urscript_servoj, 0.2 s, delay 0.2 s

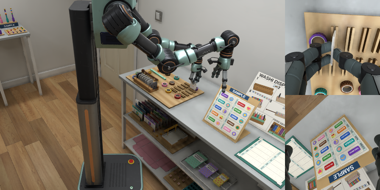R joints 41 -16 73 -14 -114 -85, 595 -113 306, 0 0 -100, 0 100 0, 126, tips 0 -75 146, 12 74 147, -12 74 147. L joints 33 3 49 2 -82 33, 579 264 89, 0 0 -100, -82 -57 0, 0, tips 0 7 145, 12 -7 146, -12 -7 146. Torso joints 904. Base. Camera 115 -1217 943, 6 84 -55, 100 -5 4
servoj([0.7075, -0.2853, 1.2768, -0.2375, -1.9932, -1.4814]) # right
rq_move(0) # right
set_thumb([0.000, -0.075, 0.146]) # right
set_index([0.012, 0.074, 0.147]) # right
set_middle([-0.012, 0.074, 0.147]) # right
servoj([0.5672, 0.0454, 0.8610, 0.0354, -1.4260, 0.5734]) # left
rq_move(255) # left
set_thumb([0.000, 0.007, 0.145]) # left
set_index([0.012, -0.007, 0.146]) # left
set_middle([-0.012, -0.007, 0.146]) # left
set_torso([0.904])
set_base([0.000, 0.000, 0.0000])

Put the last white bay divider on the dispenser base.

servoj([0.7070, -0.2858, 1.2777, -0.2383, -1.9934, -1.4816]) # right
servoj([0.3412, 0.0605, 1.3770, 0.0356, -1.6937, 0.3229]) # left
set_thumb([0.000, -0.016, 0.131]) # left
set_index([0.012, 0.013, 0.136]) # left
set_middle([-0.012, 0.011, 0.137]) # left
set_base([0.000, 0.000, 0.0001])
